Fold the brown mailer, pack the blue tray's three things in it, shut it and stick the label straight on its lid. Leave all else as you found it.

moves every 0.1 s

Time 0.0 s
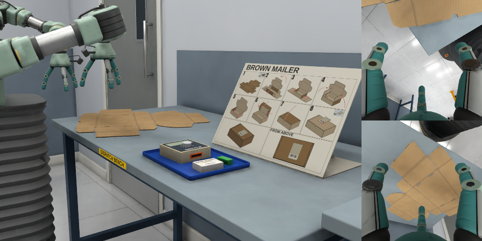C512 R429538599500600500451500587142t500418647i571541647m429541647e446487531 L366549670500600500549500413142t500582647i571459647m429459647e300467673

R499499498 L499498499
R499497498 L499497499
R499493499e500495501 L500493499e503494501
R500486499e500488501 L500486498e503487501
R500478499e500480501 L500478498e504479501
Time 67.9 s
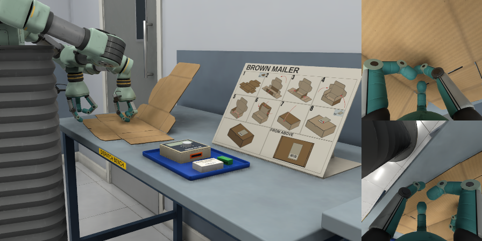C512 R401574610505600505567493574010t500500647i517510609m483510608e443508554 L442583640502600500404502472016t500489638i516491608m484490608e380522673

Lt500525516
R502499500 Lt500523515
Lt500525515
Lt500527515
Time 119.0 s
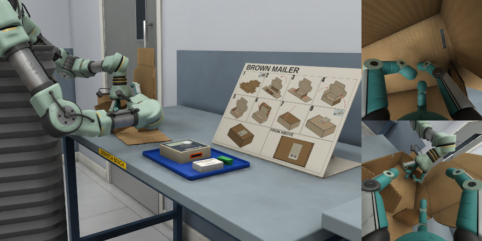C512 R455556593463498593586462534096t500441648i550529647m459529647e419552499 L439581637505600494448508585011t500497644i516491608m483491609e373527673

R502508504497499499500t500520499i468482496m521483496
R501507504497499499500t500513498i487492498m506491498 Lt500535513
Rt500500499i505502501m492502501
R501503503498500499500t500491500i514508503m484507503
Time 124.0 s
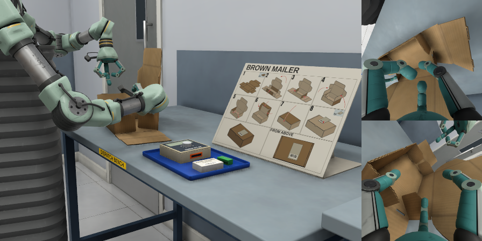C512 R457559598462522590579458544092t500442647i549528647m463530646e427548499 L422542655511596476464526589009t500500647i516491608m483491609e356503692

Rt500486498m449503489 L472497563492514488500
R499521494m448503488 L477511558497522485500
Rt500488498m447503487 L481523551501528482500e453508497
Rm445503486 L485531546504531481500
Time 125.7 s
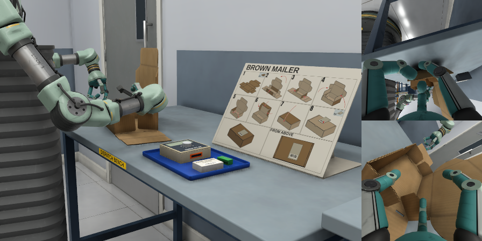C512 R456558598462522590578456544092t500444647i549528647m460527647e426548499 L406568700533585460566509575009t500500647i516491608m483491609e329519686

Lt500504502i501499504m500499504
Lt500524507i508495521m492495520
Lt500550508i529483537m472483536
Lt500569500i543475534m457475534
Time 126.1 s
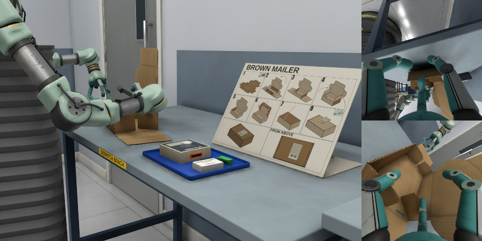C512 R456558598462522590578456544092t500444647i549528647m460527647e426548499 L406568700533585460566509575054t500534655i531482637m469482637e329519686

Rt500493499 Lt500560493i546473518m454473518
hold
Li515491498m485491498
Lm495497499
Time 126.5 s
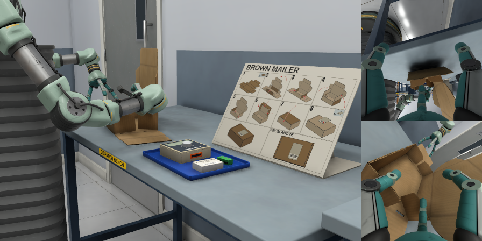C512 R456558598462522590578456544091t500444646i549528647m460527647e426548499 L406568700533585460566509575142t500582647i570459647m429459647e329519686

hold
R502522494497501501500t500503500i496497500m482497499 L500503504502500503500
R503522494497501499500t500505500m493497500 L497509513505500509500
R503521494498501498500i496497500m495498500 L495516516506500513500
R502517496499501496500t500502500i493496500m496496500 L496522511506499513500
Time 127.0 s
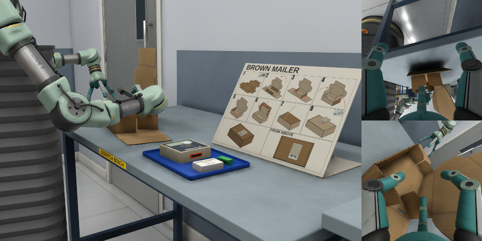C512 R457560598462523590579457544077t500454646i545526647m467525646e426548499 L406571703527589463565511575142t500582646i571459646m429459647e331518686

R502515496501500494500t500506499i486492498m502493499 L499524501505499510500
R502515496502500493500t500507499i486492498m503493499 L504521490504500507500
R503515497t500502500i493496499m499496500 L508514483502500504500
Rt500494501i501501501m495500501 L509504479501500501500e500509495
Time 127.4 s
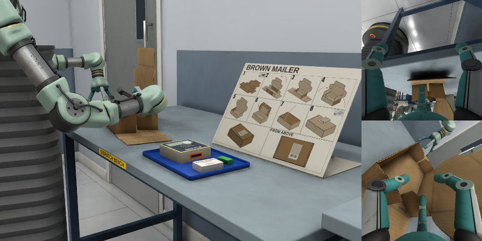C512 R457560597464524590578455543057t500463645i532518645m470520645e425548498 L405578702519592467564514576142t500582646i571459646m429459647e335520685

Rt500492501i506504501m492502501 L509494478500500499500
Rt500491501i506504501m490503501 L509486479499500497500
Rt500491501i505503500 L510480479498500495500
Rt500491501i504502500m489503501 L511477479496500492500
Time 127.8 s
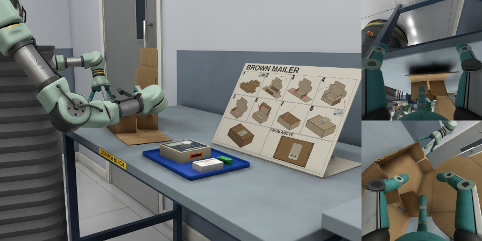C512 R457560597464524590578455543064t500461645i538522646m470521645e426548499 L408575696521592467564513576142t500582646i571459646m429459647e333521685

Ri503502500 L511477477495501490500
Rt500491501m488502501 L512478476494501489500
Ri502501500 L511482479494501491500
L508488486496501494500
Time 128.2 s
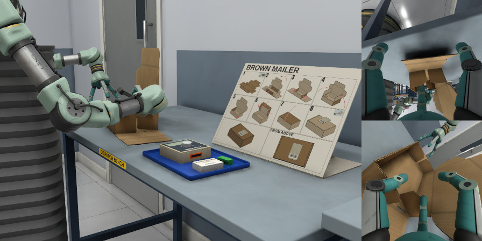C512 R457560598464524590578454543068t500460645i541524646m470523645e426548499 L412568689531587461566510575142t500582646i571459646m429459647e330521684

R500515497
hold
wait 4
Rt500491501
L501500500
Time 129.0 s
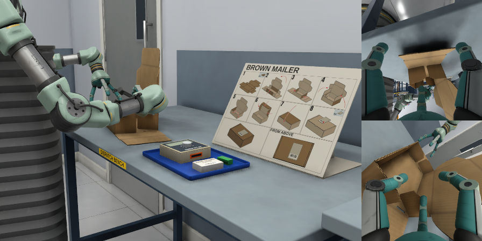C512 R457560598464524590578454543069t500459646i542524646m470523645e426548499 L413567687533585459567509574142t500582646i571459646m429459647e329521684

Rm488502502
hold
Ri501501501 L501499500
hold
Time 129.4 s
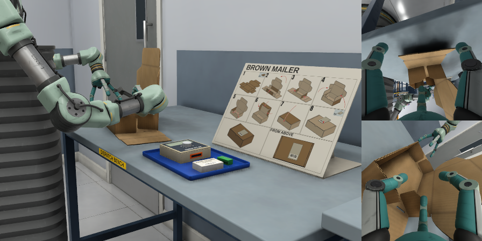C512 R457560598464524590578454543071t500459646i542524646m469524646e426548499 L413567687533585459567509574142t500582646i571459646m429459647e330521684

hold
hold
hold
hold
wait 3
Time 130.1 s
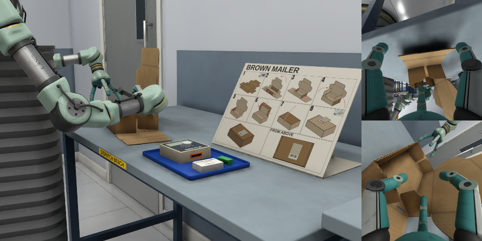C512 R458560598464524590578454543071t500459646i543525647m468524646e426548499 L413567687533585459567509574142t500582646i571459646m429459647e330521684

R500515497500499498500 L510500495506494506500
R500515497500499500500 L520500490512487512500
R500515497499499501500 L529500486517482517500e534497504
R500515497499499502500 L532500485520480519500e544498502
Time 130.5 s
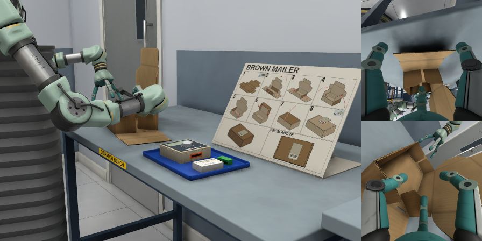C512 R458560598463524590579456544071t500458646i543525647m470525646e426548499 L418568685527592471558509581142t500582646i571459646m429459647e334521685

R500514497499500502500 L531501483520479518500
R500514496499500501500 L526503481519479515500
L515506476516482508500
L505508470512486501500
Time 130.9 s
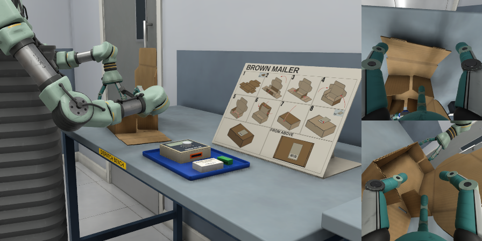C512 R458560598462523590580460544070t500458646i543525647m472524645e427548499 L426569680514599495538499593142t500582646i571459646m429459647e348521685

L502508465509492495500
L505505461507496492500
L512502461508498491500e506522484
L520499463510499490500
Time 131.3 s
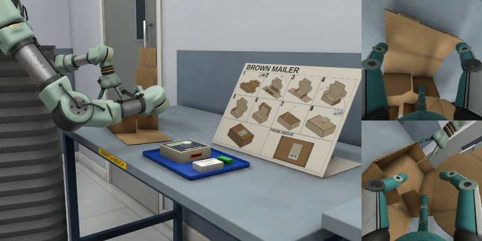C512 R458560598463523590580460544069t500458646i543525647m472524645e427548499 L427571670521598506530488595142t500582646i571459646m429459647e348525682

L527498467513499490500
L531496473515499490500
L531496481515498492500
L528496487513498493500
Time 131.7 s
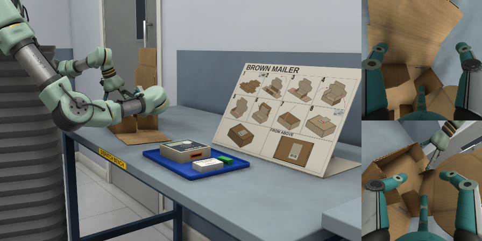C512 R458560598462523590580460544069t500458646i543525647m472524645e427548499 L436571661531593520527471592142t500582646i571459646m430459647e356532675

L521496493509498496500m498500499
L511498497504499498500m498500499
L492499503496501502500
L475501509488502505500
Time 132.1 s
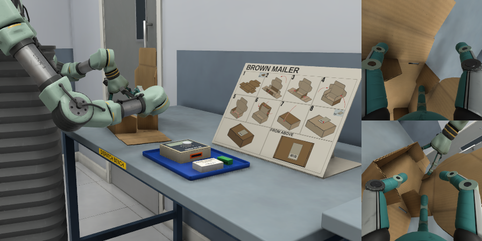C512 R458560598463523590580460544069t500458646i543525647m473524645e427548499 L441570660533591526525465590142t500582646i571459646m430459647e360534672

L464500518483502509500m498500499
L461497525481501511500e467474528
L462493530482497511500e470471527
L463489531484492510500m500500501e472470525
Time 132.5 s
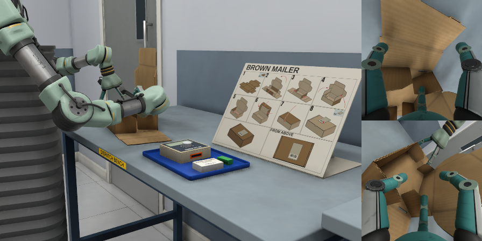C512 R458560598463523590580460544069t500458646i543525647m472524645e427548499 L429570666524597509528485595142t500582646i571459646m428459646e349527681

L460486526486483508500e469469523
L460484523486475507500m501500501e467468521
L471487531485468507500e476471517
L486490542482465508500e491476513
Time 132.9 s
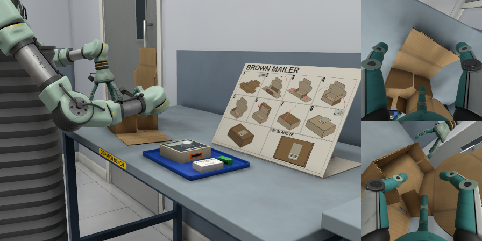C512 R458560598462523590580460544069t500458646i543525647m472524645e427548499 L418567674516599498511500599142t500582646i571459646m428459647e339517688

L500494554480463510500e509484508
R499513497 L508495557479465509500
L508497542484474507500
L505498523
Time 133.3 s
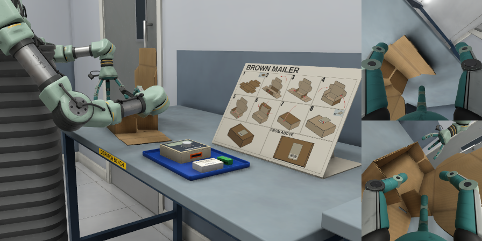C512 R458560598462523590580460544069t500458646i543525647m473524645e427548499 L417565691510597480468522592142t500582646i571459646m429459647e343512690

hold
hold
hold
hold
Lt500499501m501500500
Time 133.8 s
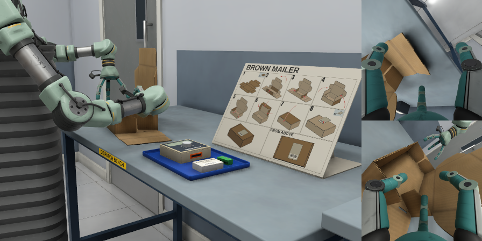C512 R458560598462524590580460544069t500458646i543525647m473524645e427548499 L417565693509597477463525590142t500582646i571459646m429459647e344512690

Lt500482507i494503503m508505504
Lt500449510i473513510m521513508
Lt500420502i452524510m540524510
Lt500405479i454523507m548528505
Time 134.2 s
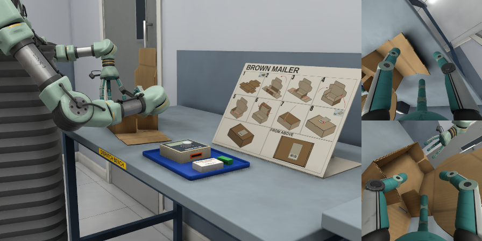C512 R458560598462524590580460544069t500458646i543525647m473524645e427548499 L417565693509597477463524590067t500522656i541473657m454474656e344512690

Li462519501m537521502
Lt500465481m521512499
Li493503499m504503500
Lt500500499i497503496m504502497
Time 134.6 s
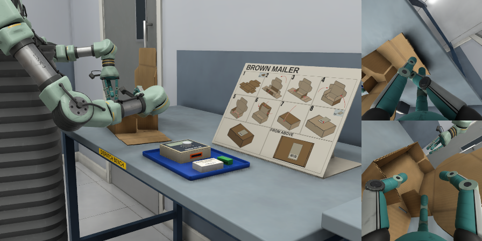C512 R458560598462524590580460544069t500458646i543525647m473524645e427548499 L417565693509597477463524590031t500471634i515486656m480490657e344512690

Lt500509506i497505486m506503486
Lt500520511i497506467m507503467
Lt500523511i504501458m499499457
Lt500521509i508498467m494496466
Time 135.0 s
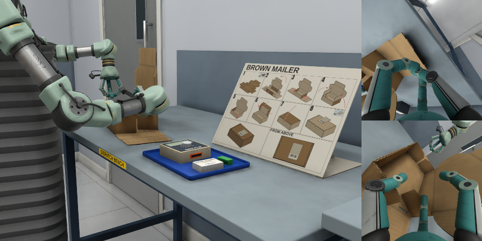C512 R458560598462524590580460544069t500458646i543525647m473524645e427548499 L417565693509597477463524590015t500484640i515494623m485494623e344512690

Lt500517508
Lt500508503i503497496m497497496
Lt500504501i501499497m498499498
L500502499t500502500
